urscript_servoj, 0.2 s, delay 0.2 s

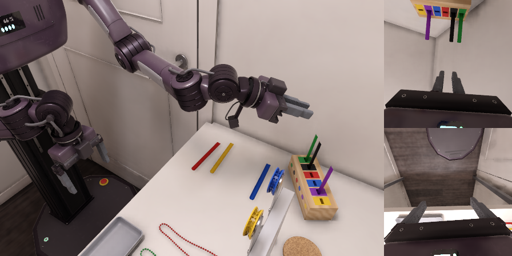R joints -18 13 -26 127 -12 -97 40, 331 -98 88, 15 0 -99, 0 100 0, 110. L joints 42 -4 -27 58 51 -36 3, 784 203 268, 83 45 -34, -48 88 0, 18. Torso joints 809. Camera 812 -366 663, -38 65 -66, 87 50 -1
servoj([-0.3189, 0.2192, -0.4499, 2.2124, -0.2042, -1.6939, 0.7004]) # right
rq_move(0) # right
servoj([0.7354, -0.0728, -0.4668, 1.0150, 0.8884, -0.6353, 0.0556]) # left
rq_move(212) # left
set_torso([0.809])

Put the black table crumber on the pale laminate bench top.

servoj([-0.3201, 0.2117, -0.4442, 2.2249, -0.2084, -1.7086, 0.6958]) # right
servoj([0.7405, -0.0688, -0.4716, 1.0242, 0.8927, -0.6482, 0.0503]) # left
set_torso([0.766])
